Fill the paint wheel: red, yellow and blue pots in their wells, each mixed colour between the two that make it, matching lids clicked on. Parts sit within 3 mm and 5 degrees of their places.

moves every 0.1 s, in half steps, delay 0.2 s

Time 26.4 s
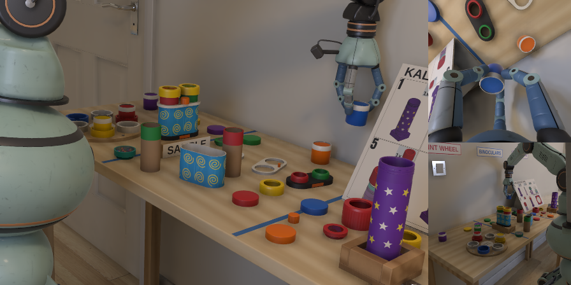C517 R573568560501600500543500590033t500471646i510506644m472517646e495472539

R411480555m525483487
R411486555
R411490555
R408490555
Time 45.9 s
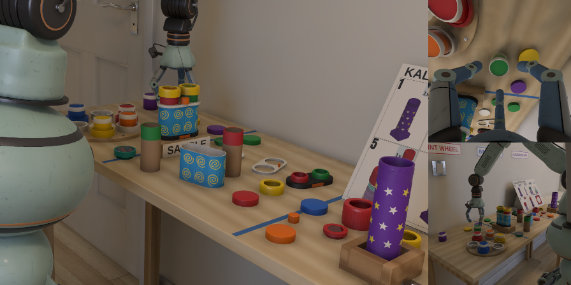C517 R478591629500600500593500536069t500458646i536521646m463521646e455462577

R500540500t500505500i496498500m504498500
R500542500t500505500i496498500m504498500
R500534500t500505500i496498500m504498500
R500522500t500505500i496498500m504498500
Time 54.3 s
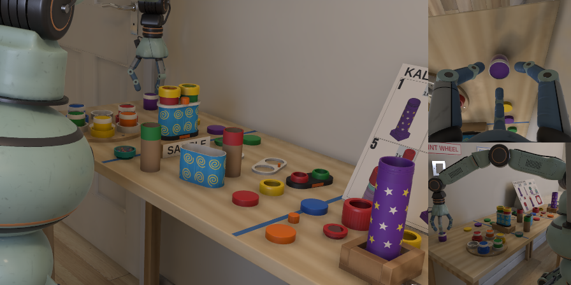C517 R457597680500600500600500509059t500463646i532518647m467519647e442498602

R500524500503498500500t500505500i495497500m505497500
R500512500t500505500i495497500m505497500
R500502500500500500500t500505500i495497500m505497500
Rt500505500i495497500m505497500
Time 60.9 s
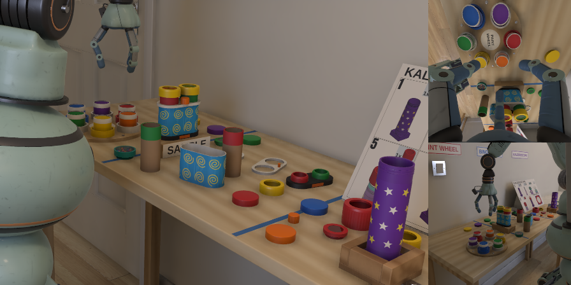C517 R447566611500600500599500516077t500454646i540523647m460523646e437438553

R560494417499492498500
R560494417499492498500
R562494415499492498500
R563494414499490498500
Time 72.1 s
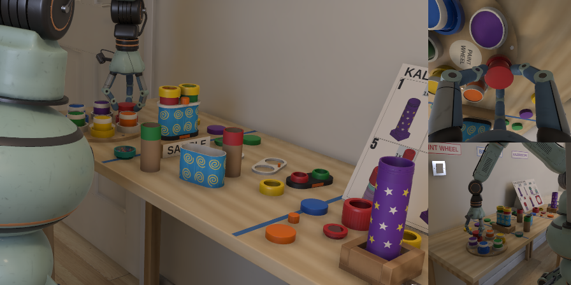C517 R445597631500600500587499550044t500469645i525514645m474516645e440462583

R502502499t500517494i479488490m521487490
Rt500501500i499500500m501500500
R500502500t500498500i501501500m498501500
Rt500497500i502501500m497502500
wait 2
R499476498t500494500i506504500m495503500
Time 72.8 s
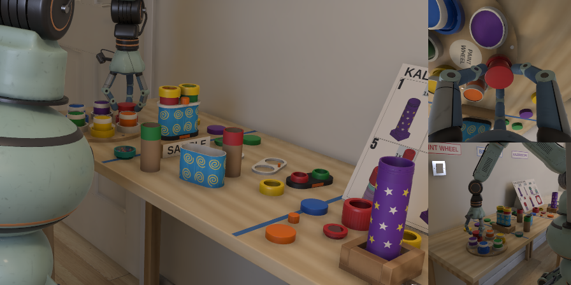C517 R445597631500600500587499550050t500466645i528516646m472518646e440462583

R502452499t500489501i511507501m490505501
R508446501i511507501m490505501
R521452506t500493501
R551470517m496501500
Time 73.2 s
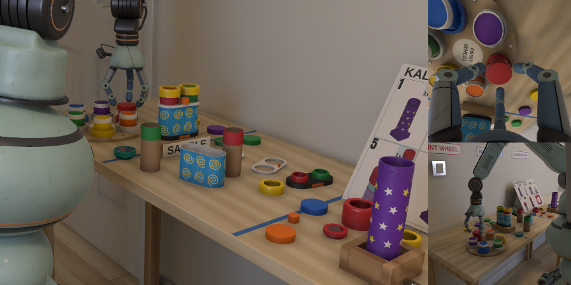C517 R446591631500600501587499549066t500458646i535520646m465521646e440457579

R576490524
R591504530498500501500t500499500
R597510530
R600516531
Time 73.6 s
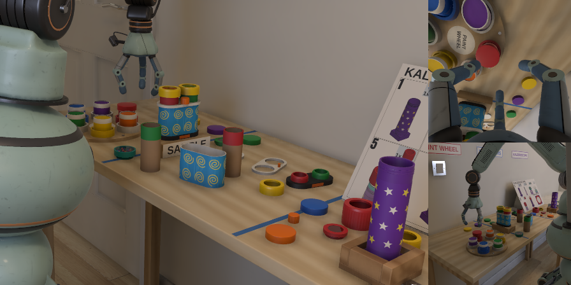C517 R458585636500600500587500550076t500454647i540523647m460523646e446459578

R597522530
R587534528
R576544524
R547548515
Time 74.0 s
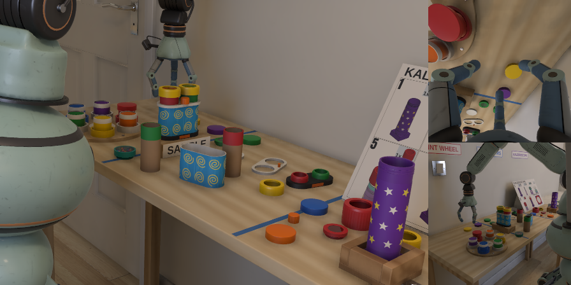C517 R479589642499600500587501550077t500453647i540523646m460523646e456470583

R518544506502502499500
R504528502
hold
hold
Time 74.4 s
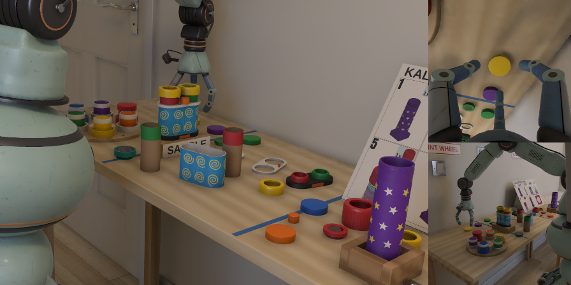C517 R488599645499600500587501549077t500453647i540523646m460523646e461479586

hold
R500510500t500505500i496497500m504498500
R500522500
R500530500t500505500i496497500m504498500
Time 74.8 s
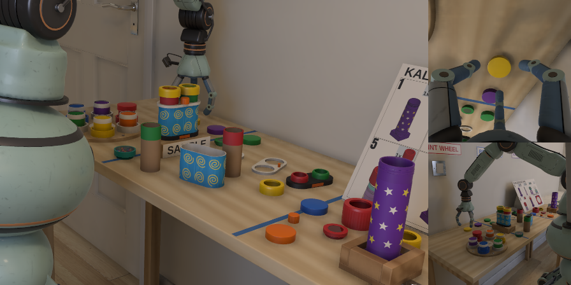C517 R488600645500600500587500549076t500454647i539523647m460523646e461479586

R500530500t500505500i496498500m504498500
R501524502t500505500i496498500m504498500
R500516500t500505500i496498500m504498500
R500508500t500505500i496498500m504498500
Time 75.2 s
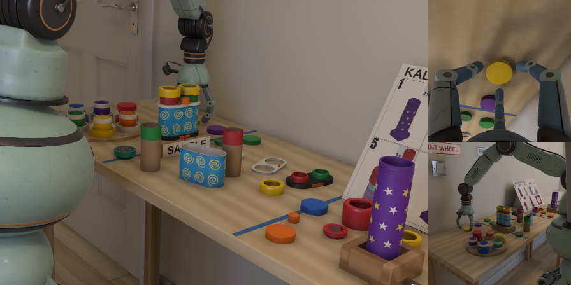C517 R488606645500600500587500549064t500461647i535520647m465520647e462483588

Rt500505500i496498500m504498500
Rt500505500i496498500m504497500
Rt500505500i496498500m504497500
Rt500505500i496498500m504498500
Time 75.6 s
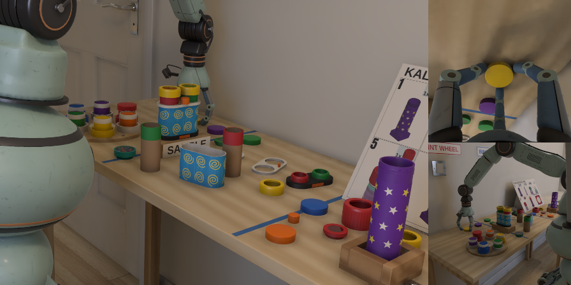C517 R488608645500600500587500549053t500467647i530517647m469518647e462484589

Rt500501500i499499500m504498500
Rt500512496i485491494m515491494
Rt500524489i470482484m530482484
R500496500t500534481i459477472m540477472
R500478500t500533482i461478473m539478473
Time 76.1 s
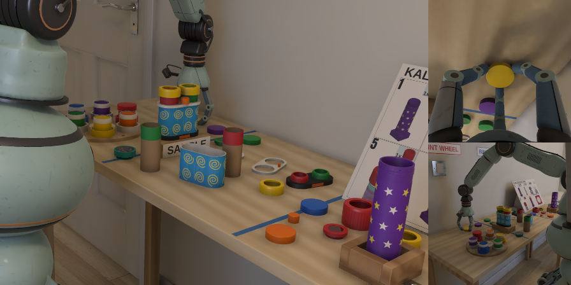C517 R488607645500600500587500549047t500470647i528516646m472516646e462484588

R499456498t500532483i461478474
R492444494t500531484m539477473
R483442486
R461448470
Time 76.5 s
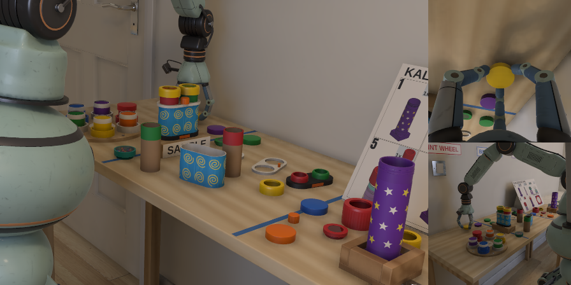C517 R488601645500600500587500549044t500472645i527516646m473516646e460478586

R440458451
R427468439
R423474434
R421480436
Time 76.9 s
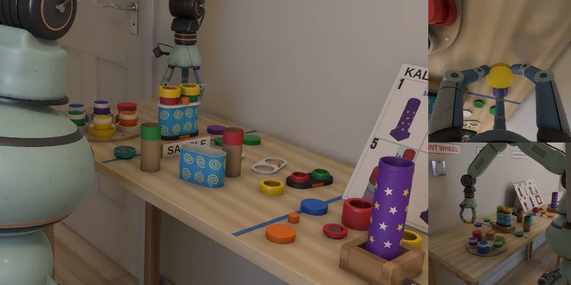C517 R478590637500600501587500549044t500472645i527516646m473516646e454463579

R421484436
R420484434
R419484433
R420488434
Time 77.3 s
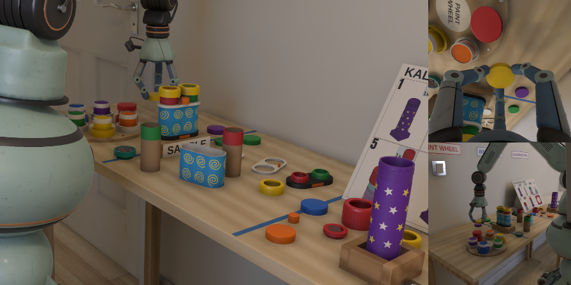C517 R461586622500600501587499549044t500472645i527516646m473516646e445452571

R420492434498502501500
R427500439
R433510447
R453524464
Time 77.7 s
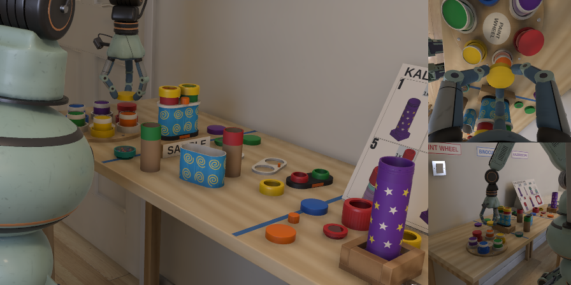C517 R443584607500600501588499548044t500472645i527516646m473516646e438444564

R476532481
R492524494
Rt500530484i461479474m539476473
hold
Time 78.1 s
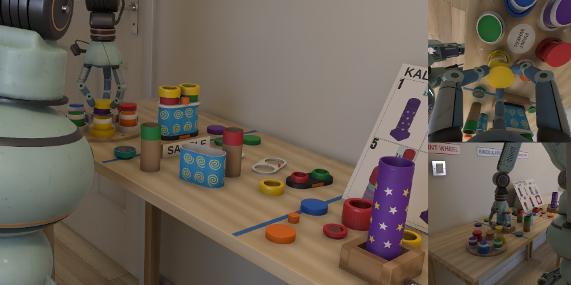C517 R435589600500600500588500548044t500472645i527516646m473516646e436446566

hold
R499508498
R497518497
R499524498
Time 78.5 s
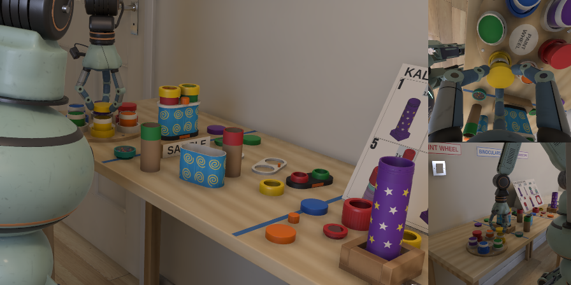C517 R435589600500600500588500548044t500472645i526516646m472516646e436446567

R499524498
R500520500
R500518500
R500518500
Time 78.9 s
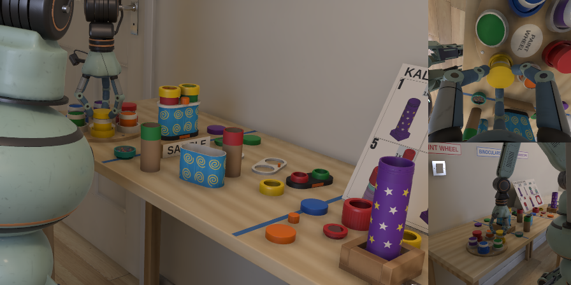C517 R434594600500600500588500548044t500472645i526516646m472516646e437450571

R500518500
R502520499
R502522499t500530484i463477475m539479475
R502524499
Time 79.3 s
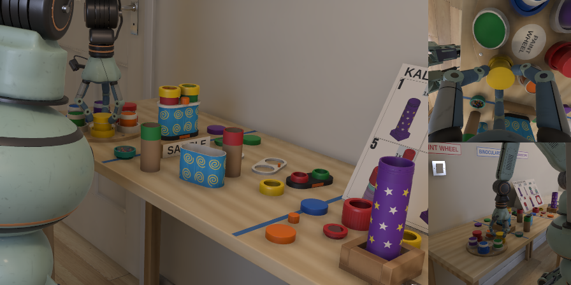C517 R434597600500600500588500548044t500473645i526516645m472515645e437451573

R502526499
hold
hold
R503512500
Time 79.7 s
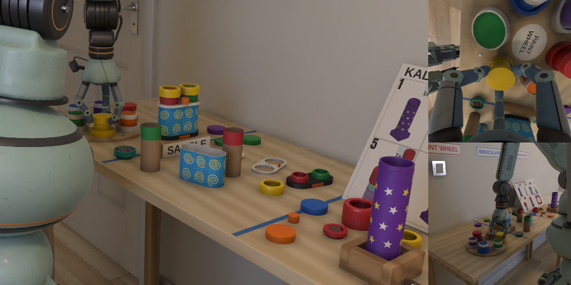C517 R434597600500600501588500548043t500473644i526516645m472515645e437452574

R503500500
R502492499
R500484500
R499482498
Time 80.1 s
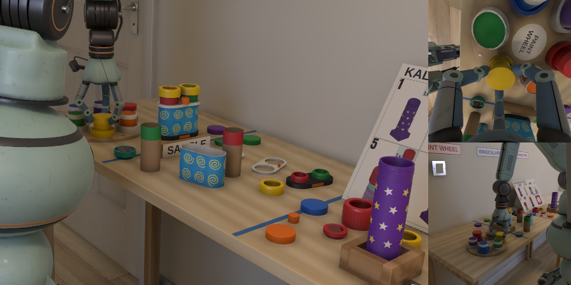C517 R434597600500600500588500548044t500473644i527516645m472515645e437451573

R500490500
R500496500
hold
hold
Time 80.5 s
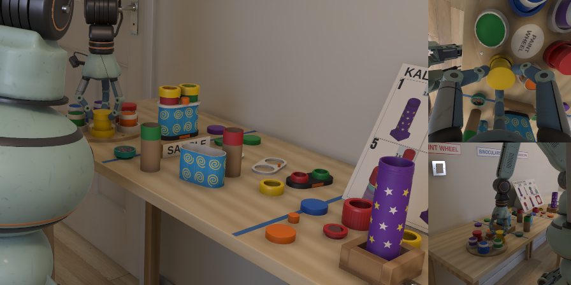C517 R434594600500600500588500548044t500473644i527515645m473515645e436449571

R500508500
R500518500
R500518500
R502512499
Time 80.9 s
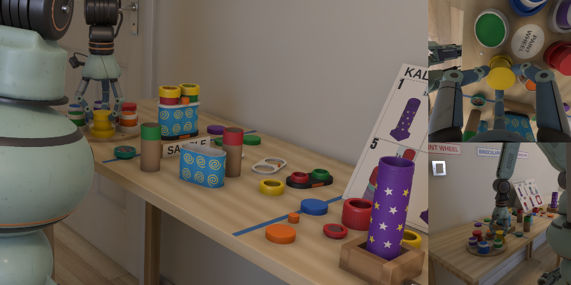C517 R434596600500600500588500548044t500473644i527515645m473515645e437451572

R502506499i461479475m538477475
hold
hold
R500502500t500516494i478488491m522487491
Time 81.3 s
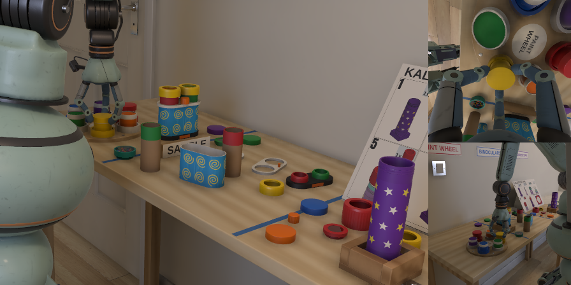C517 R434597600500600500588500548044t500473644i527516645m472515645e437451573

Rt500501500i500499500m501500500
R502500499t500498500i502500500m499501500
Rt500496500i503501500m497502500
Ri502501500m498501500
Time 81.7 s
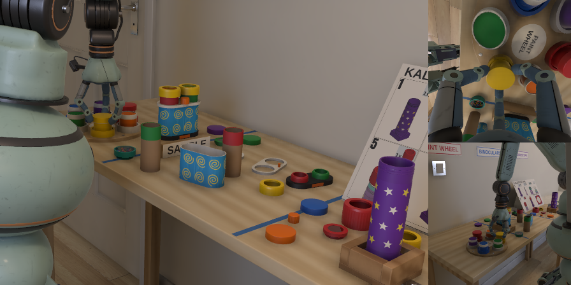C517 R434597600500600500588500548048t500470645i529517646m471516646e437451573

R500502500
R500496500t500494500i504503500m496502500
R500476500t500488501i509506501m491506501
R499452498t500488501i509505501m491506501
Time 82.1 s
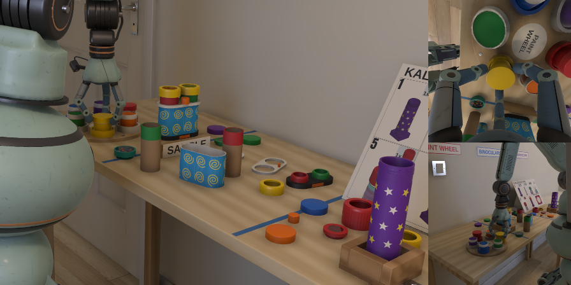C517 R434597600500600500588500548054t500467645i531518646m469517646e437451573

R499424498t500491501
R500404500
R502396499500502500500i502501500
R506398495
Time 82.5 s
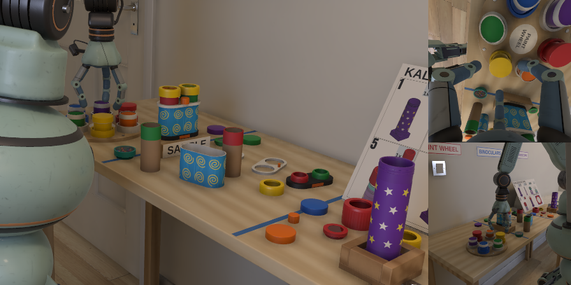C517 R434581600500600500588500548075t500454646i539523647m460523647e435441559

R518398484500504500500t500499500
R535408470
R555432456497508500500
R569458446497512500500
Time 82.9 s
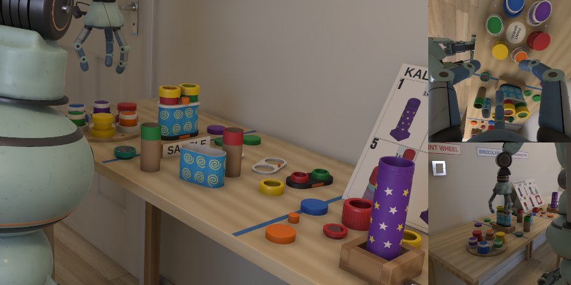C517 R438559596500600501589499546077t500453646i540523647m460523647e432432537

R579484438499512498500
R583504434499514498500
R583518434499516498500
R583526437499514498500
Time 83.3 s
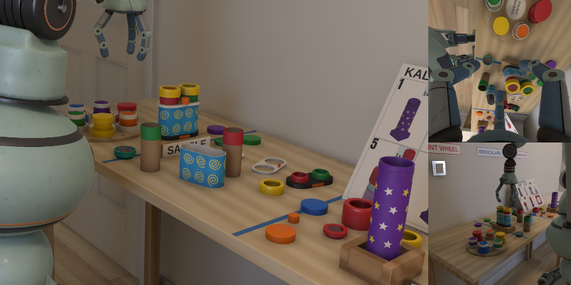C517 R455554583499600501593500537077t500453646i540523647m460523647e431429526

R583528434499516498500
R583528434499516498500
R585530433497518497500
R583528434497518497500
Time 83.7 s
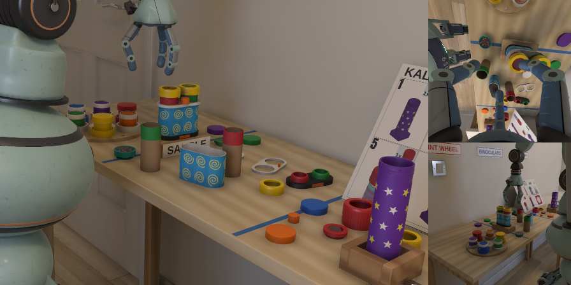C517 R473560569499600501597501526077t500453646i540523647m460523647e434430528

R583528434499518498500
R583528434499518498500
R585530433497518497500
R583530434497518497500
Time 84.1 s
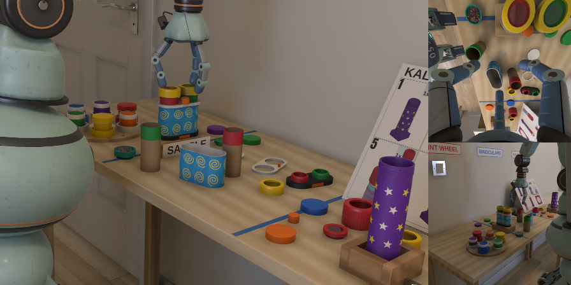C517 R491565555499600501599501513077t500453646i540523647m460523647e444433531

R583528431499518498500
R583528431499518498500
R580528434499516498500
R583530434499516498500
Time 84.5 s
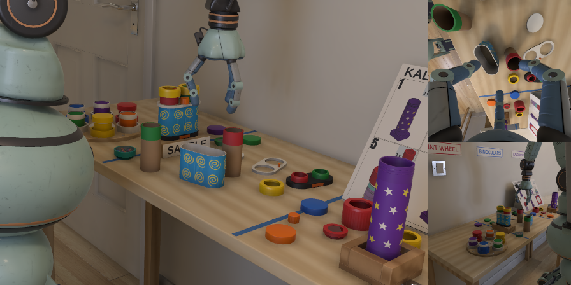C517 R508571541500600501600500499077t500453646i540523647m460523647e458438531

R585530433499516498500
R580528434497516497500
R580530434497516497500
R579532435499514498500
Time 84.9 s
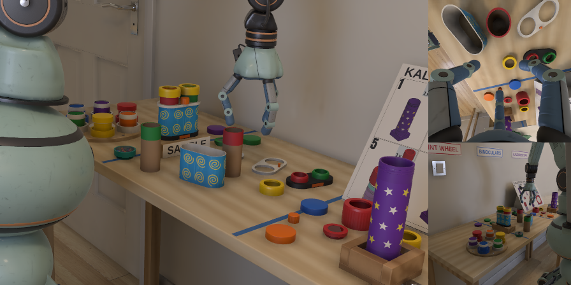C517 R527577526500600501599500487077t500453646i540523647m460523647e473445526

R582538435499512498500
R577544439499512498500
R567554446499510498500
R555564456499508498500
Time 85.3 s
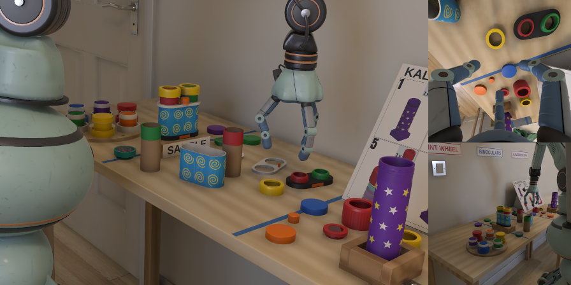C517 R544585512500600500597500477077t500453646i540523647m460523647e487457520

R533564474
R513554491
R502530499
R500508500
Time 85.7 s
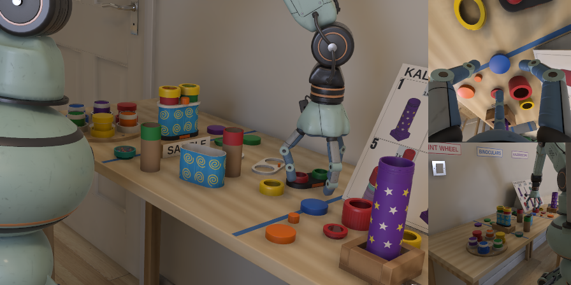C517 R552598506500600500597500474077t500453646i540523647m460523647e497468516

hold
hold
R500482500
R500460500
R498438501
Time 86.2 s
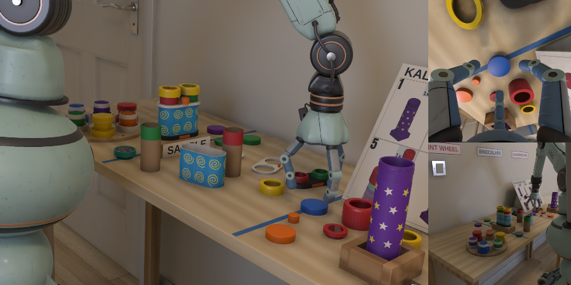C517 R552599506500600500597500474077t500453646i540523647m460523647e496468516

R497430500
R499440498
R500460500
R501482502
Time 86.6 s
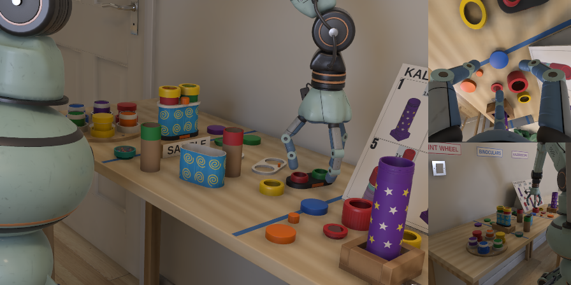C517 R552585506501600500597499474077t500453646i540523647m460523647e490460516

hold
hold
R500500500
R500502500
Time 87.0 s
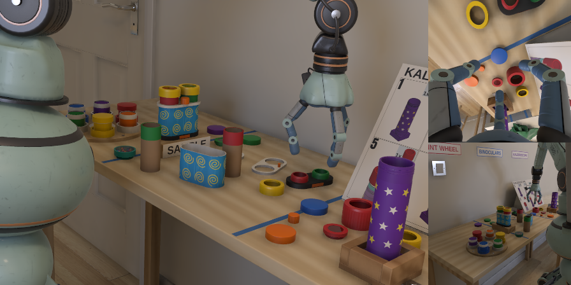C517 R552582506500600500597499474077t500453646i540523647m460523647e489459516

R500518500
R500538500
R500558500
R500566500501502502500
R500560500
